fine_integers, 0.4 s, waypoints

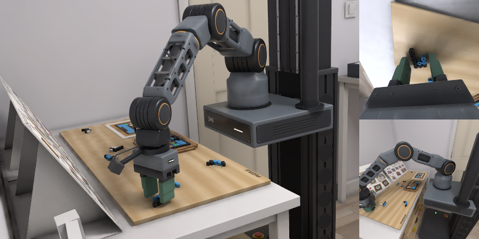R 535 332 814, 0 0 -100, 39 -92 0, 41. Base. Camera 832 1145 1208, -40 -88 -25, -90 43 -8
53519,33180,81397,-30789,-6193,-21,4145,0,0,0

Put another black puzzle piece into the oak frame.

53576,33125,81023,-30781,-6179,-53,2345,2,0,0
